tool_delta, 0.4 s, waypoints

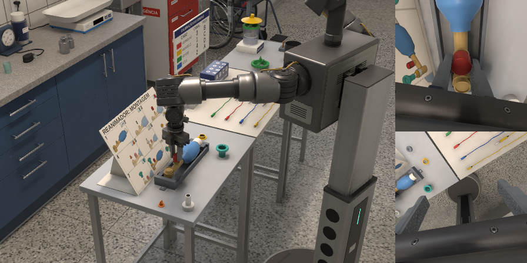R 185 735 2225, 0 100 0, 71 0 70, 110. L -90 1177 1773, 0 100 0, 76 0 -65, 28. Camera 1265, 0 51 86, 100 0 0

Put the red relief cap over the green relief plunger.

R500500500500500500500 L500500501500500618495
